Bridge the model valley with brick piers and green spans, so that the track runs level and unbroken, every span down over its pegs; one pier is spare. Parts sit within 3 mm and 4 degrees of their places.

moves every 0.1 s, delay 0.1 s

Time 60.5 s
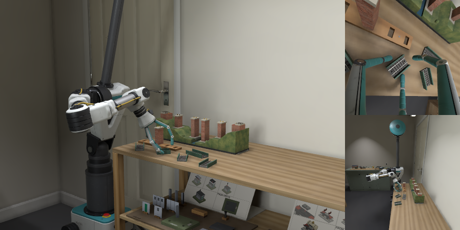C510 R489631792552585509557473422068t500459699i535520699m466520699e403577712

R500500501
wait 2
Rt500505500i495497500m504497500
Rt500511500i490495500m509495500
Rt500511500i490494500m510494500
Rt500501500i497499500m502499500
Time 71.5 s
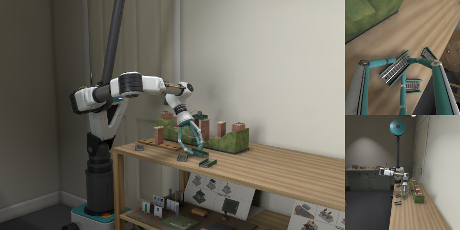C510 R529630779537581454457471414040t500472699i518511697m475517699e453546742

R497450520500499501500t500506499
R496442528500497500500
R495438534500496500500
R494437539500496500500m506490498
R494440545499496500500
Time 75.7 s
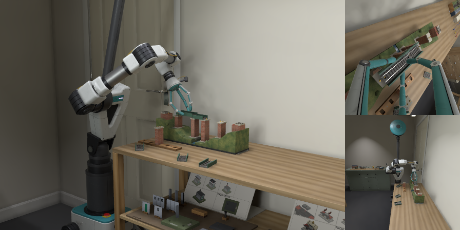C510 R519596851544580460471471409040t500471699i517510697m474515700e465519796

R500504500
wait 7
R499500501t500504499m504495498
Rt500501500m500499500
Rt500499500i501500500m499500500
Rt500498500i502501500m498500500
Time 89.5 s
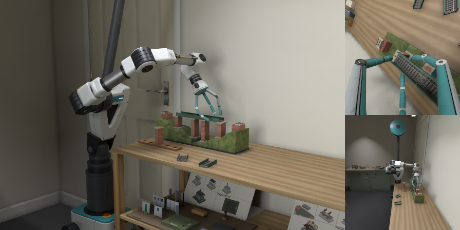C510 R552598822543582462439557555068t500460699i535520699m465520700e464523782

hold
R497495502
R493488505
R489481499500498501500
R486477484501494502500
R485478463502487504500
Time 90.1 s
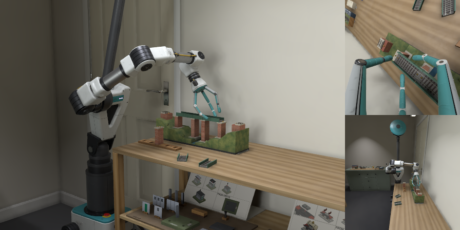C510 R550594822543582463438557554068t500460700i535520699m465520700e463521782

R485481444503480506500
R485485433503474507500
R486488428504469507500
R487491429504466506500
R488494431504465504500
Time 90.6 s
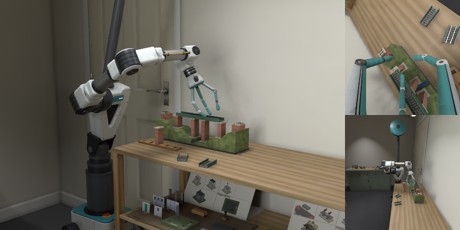C510 R545588799545587481419549533068t500460700i535520699m465520700e449523755

R488497435504465503500
R489499437503465501500e459544447
R490503439503464499500e462546455
R491509440504464497500e467548462
R491517442504464496500
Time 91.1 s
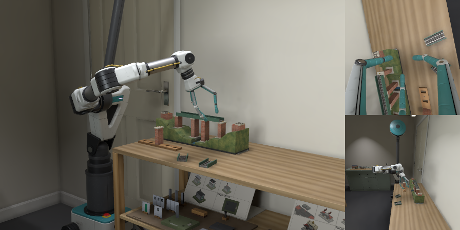C510 R540588773545589510412546492068t500460700i535520699m465520700e431540728

R491524444504465494500
R491531446504465492500
R492538449505466491500
R493542453505468490500
R494544458504472490500
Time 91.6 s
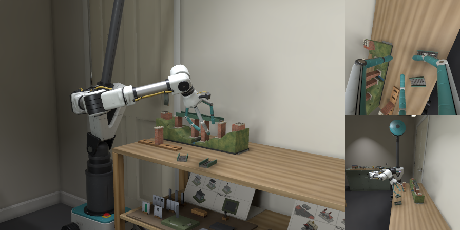C510 R536599752541583538430555454068t500460700i535520699m465520700e421561717

R494543463504476490500
R495540469503480491500
R497537475503484492500
R499532481502488494500
R500526489501492495500
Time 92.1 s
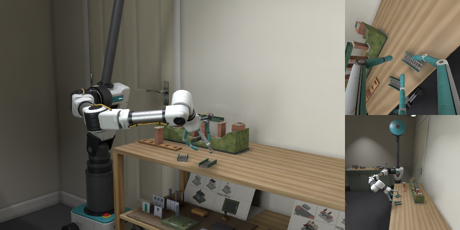C510 R534616738537575555455566440068t500460700i535520699m465520700e421578716

R502519498500495497500
R503512504
hold
R501502504500500500500
hold
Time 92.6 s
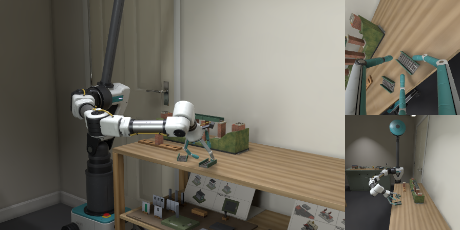C510 R535623737536574557461568438068t500460700i535520699m465520700e422583717

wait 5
R500498502
hold
hold
R502503506
R505508510
R507514514
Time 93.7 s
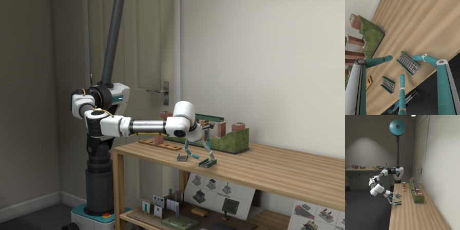C510 R535624738536573558461568438068t500460700i535520699m465520700e422584717

R508516514
R506514513499499500500
R505510510
R503505507
R501502504
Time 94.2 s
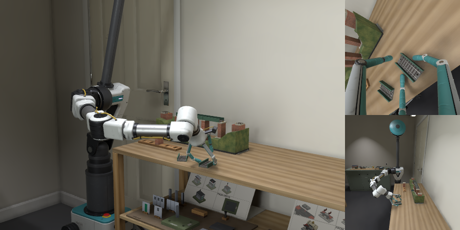C510 R538630742535574557461567437068t500460700i535520699m465520700e425586718

hold
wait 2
Rt500506500i495497500m505497500
Rt500511500i490494500m510495500
Rt500511500i490494500m510494500
Rt500504499i495497499m506497499
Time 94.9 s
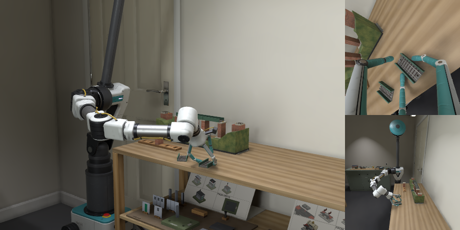C510 R538630743535574557462567437056t500466700i530517700m470517700e425587719

Rt500506498i491495497m509495497
Ri491496498
Rt500506499i491496498m509496498
hold
hold
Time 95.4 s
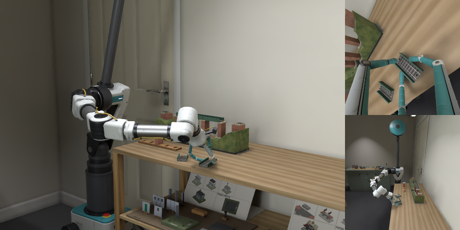C510 R538630743535574557462567437041t500476698i526512699m474512699e425587719

hold
R500494501t500495502i497502501m502502501
R500485502i497503501m503503501
R501472505499503501500i496502501
R503461511498508503500i495500500e501476498
R506452518497515506500m505499499
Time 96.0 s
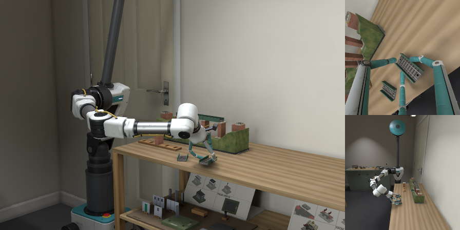C510 R539625743536574557460567437046t500473700i527515700m474515700e425585718

R509446525495521508500i494499499
R511443530494527508500m506499499
R511443532494531508500i493499498m506498499
R511447534494533507500i493498498m507498499
R513452535495534506500i493498498
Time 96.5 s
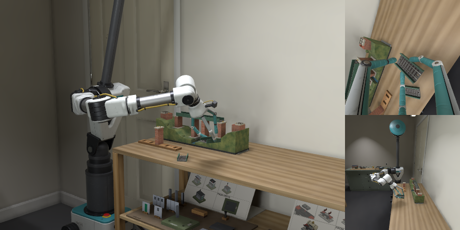C510 R543604752544582537434557451045t500473700i526515700m473515700e425568718

R515459539495535505500i493498498m508498498
R516464541496535503500i492498498m509498498
R517470544496535501500e524447530
R519475546496536499500m509498498e528450536
R520481548496536498500i491498498m510497498e533452543
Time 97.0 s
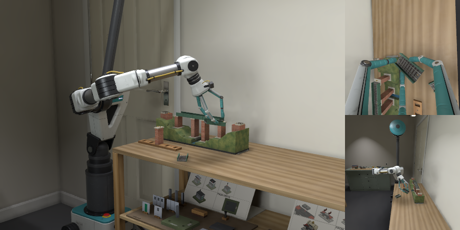C510 R550589766550586508415551486044t500473700i526514700m474515700e432547726

R522486551497536496500
R523492553497535494500i490498498
R524496554497534492500m511498498
R523498554496532491500
R523500552497529491500i489498498m512498497
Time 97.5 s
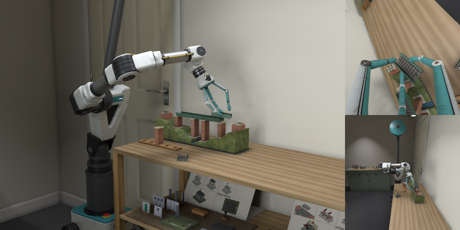C510 R560585785552582478422557526044t500473700i526514700m474514700e447528747

R521502549497525491500
R520503544498520492500i488498498m512498497
R516505538498516493500m512498497
R513508530498512494500i487498497
R509511521499508496500m513498497
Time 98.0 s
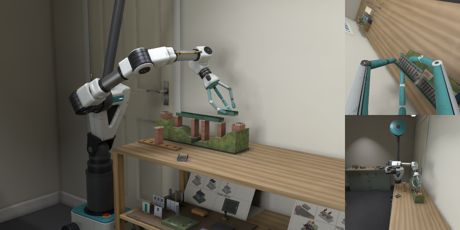C510 R568586802551575458441566546044t500473700i526514700m475513700e462524774

R504512512499505497500i486498497
R501510504
Ri485498497m513499497
Rm514499497
hold
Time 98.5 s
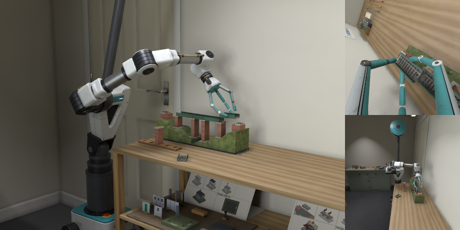C510 R570590806551573454446568549044t500473700i526514700m475514700e466525781

Ri484497496
hold
Rm515498497
Ri483497496
hold
Rm516498497
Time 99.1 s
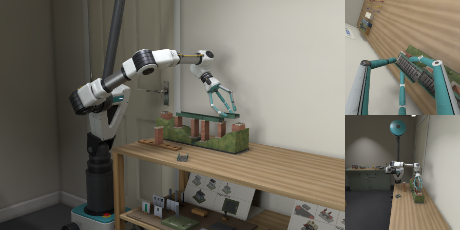C510 R570590806551573454446568549044t500473700i525514700m475514700e466525781

Ri483497496
Ri482497496
Rm517498496
R500500501501500501500
R501501500502499502500i482497496m518498496
R501503500
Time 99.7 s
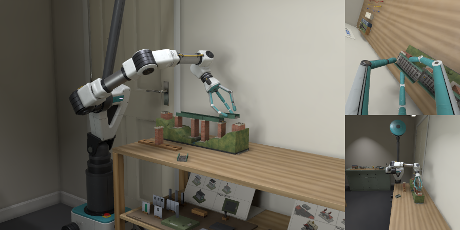C510 R570590806551573455445568549044t500473700i525514700m474514700e466526781

R501504500m519497496
R500505501500500501500i481497495m519497495
R499506502
R499507502
R498506502m520497495
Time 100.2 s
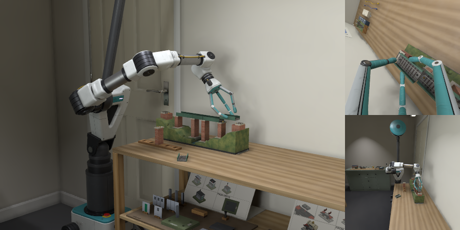C510 R571592806549575456444566550044t500473700i525514700m475514700e467527781

R498506502i480497495
R499505502
R499505501m521497495
R500505501
R499505501i479497495
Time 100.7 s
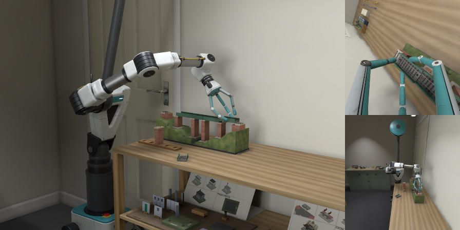C510 R570595806549575456444566550043t500473700i525514700m475514700e467528780

R499505501m521496494
Rm522496494
hold
Ri478497495
Rm522497494
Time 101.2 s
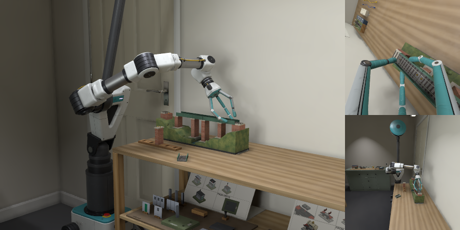C510 R570597806549575456444566550043t500473700i525513700m475513700e467529780

Rm523497494
hold
Ri477498495
Ri477498494
Rm524497494
hold
Ri476498494
hold
Rt500494500i480501495m520500495
Rt500489500i486504495m514504495
Rt500488500i490506496m511506496
Ri492507497m509507497
Ri494507498m507507498
Ri495507499m506507498
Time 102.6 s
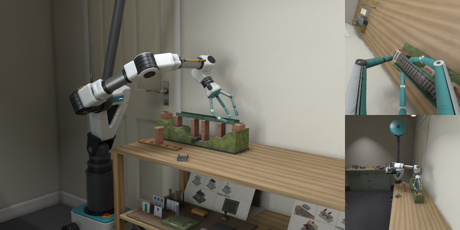C510 R571597805549575456444566550054t500460700i525516698m474516698e467529780

Ri497505499m504505499
Ri499504500m503504499
Ri500503500m501503500
Ri501502501m499502501
Ri502502501m498502501
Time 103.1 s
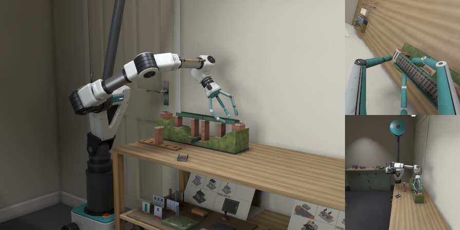C510 R570597806549575456444566550061t500460700i527523698m474522698e468529780

Ri503501501m497501501
R498496502i505497501m494498501
R492489506i506496501m494497501
R483481505498499501500e491485500
R471477499496497505500m498499500
R460477487492494511500
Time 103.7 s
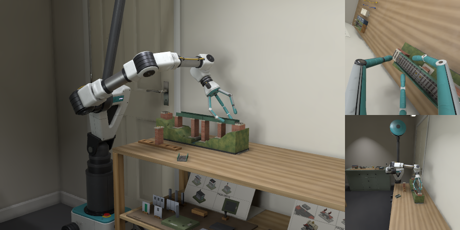C510 R568595807549575456443566549067t500460700i534520700m466521699e466527780

R452480476489490518500
R447484468486487523500
R446488465485485526500
R447494465485484528500
R449500466485484530500
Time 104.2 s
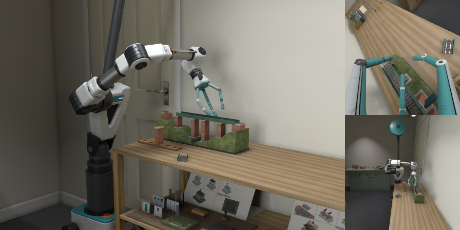C510 R549587797538578450423556530068t500460700i535520700m465520699e457518772

R453509469487484531500
R457518472488484531500
R461529475490483531500
R465539477491483532500
R469545480493484531500
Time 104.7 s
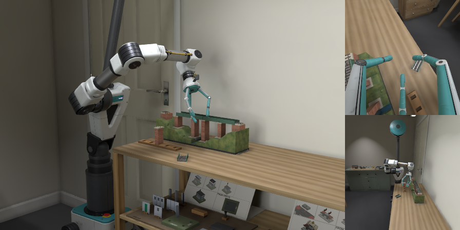C510 R528592783517580442402521500068t500460700i535520700m465520699e452518764

R473548482494486529500e512521493
R477546485496488525500e512522493
R480543486497490521500
R483538488498492517500
R486533488499494513500
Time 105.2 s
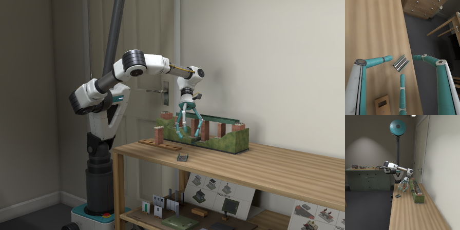C510 R515611775498578437404481480068t500460700i535520700m465520699e456526761

R489527489500495509500
R493520490500497506500
R497513492
R499506496
hold
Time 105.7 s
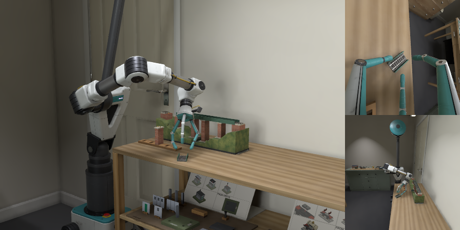C510 R511622770491577436409468474068t500460700i535520700m465520699e458532758

hold
hold
hold
R499505497
R498510492
R497516487501500500500
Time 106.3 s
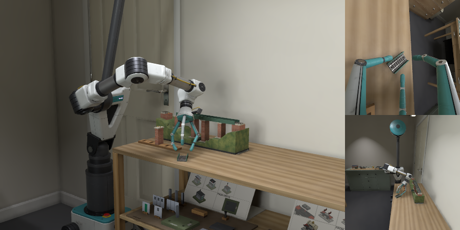C510 R510624768491577436409468474068t500460700i535520700m465520699e458533757

R497517486
R497515488
R497512491
hold
hold
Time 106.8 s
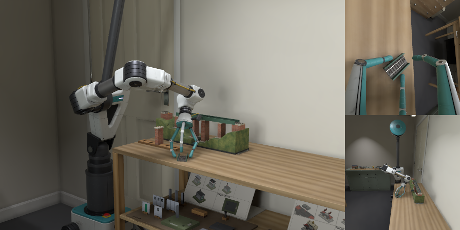C510 R509630763491577437409468473068t500460700i535520700m465520699e457536753

hold
R500499501
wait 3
Rt500503500i497498500m502498500
Rt500508500i492496500m507496500
Rt500512500i489494500m510494500
Rt500501500i498499500m501499500
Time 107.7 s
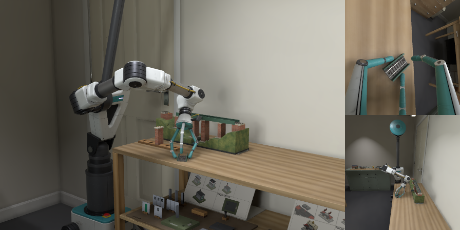C510 R509631763491577437409468473056t500466700i529517700m470518699e457536753

Rt500506499i493496498m507496499
Rt500508498i490494497m510494498
hold
Rt500507499m508493498
R500497502t500507499m506491498
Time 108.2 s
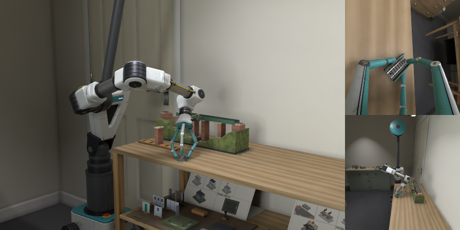C510 R509631763491577437409468473039t500471699i517510697m476517699e457536753

R500489502
R500478504500501499500
R499466511502505498500
R498458520504510496500
R497450531507517494500e492473513
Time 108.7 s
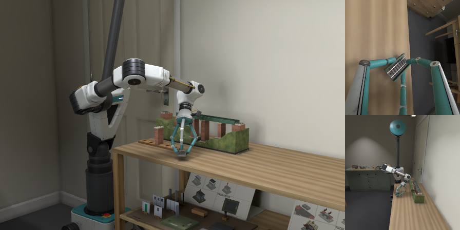C510 R509624764491578438408470476038t500471699i516509697m476517699e456534753

R497444538509524492500e492467520
R497442543510529491500m506490498e491463525
R497444545511532492500e492467526
R497451546510533493500
R497458547510534494500
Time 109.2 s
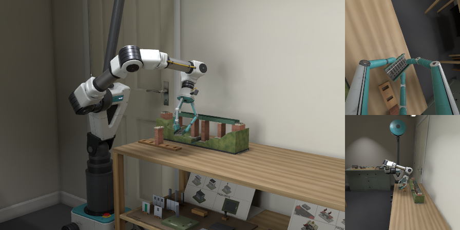C510 R507602781480587455402482508039t500471699i516509697m475516699e452520761

R496465548509535495500
R495471549509536497500
R495477550508536498500
R495481551507536500500
R496485551506536502500
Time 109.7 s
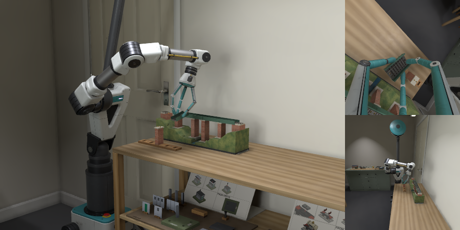C510 R505590803469593479417484553039t500471699i516509697m475516699e453516767

R495488552506536503500m505490498e509503511
R495492553506536505500e509504510
R495494554505536506500
R494496555505535508500
R495499557504535510500
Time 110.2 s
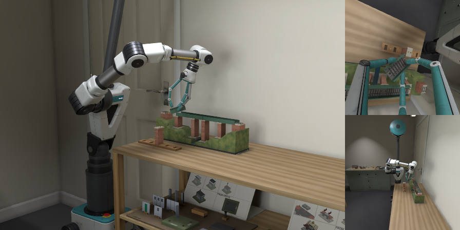C510 R502585826460591505455475586039t500471699i516509697m474515699e456517772

R494500559504534511500
R493501560503533512500e513513506
R493502560503530512500e512512506
R493502557503526512500e511511507
R494503552502521511500e510508511
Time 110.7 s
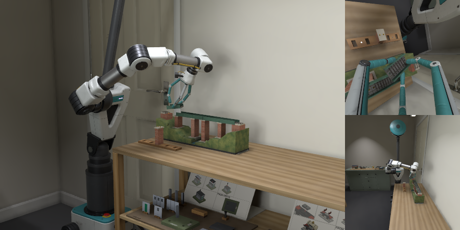C510 R500586852454584530502468595039t500471699i516509697m474515699e460520776

R494504546502517510500e509507511
R496506538501513508500e508507510
R497509530501510506500
R498511519501507503500
R499512510
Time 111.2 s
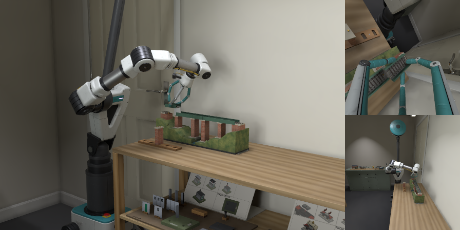C510 R498588869452577541527468591039t500471699i516509697m474515699e464522781

R499509504
hold
hold
Rm508491497
hold
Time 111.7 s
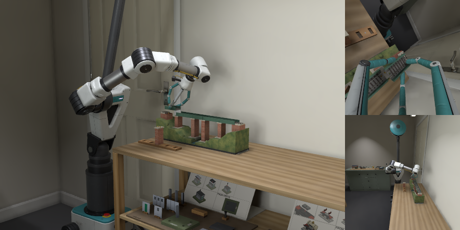C510 R498591871452577543529467590039t500471699i516509697m474515699e464523781

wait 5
R499500500
hold
hold
hold
hold
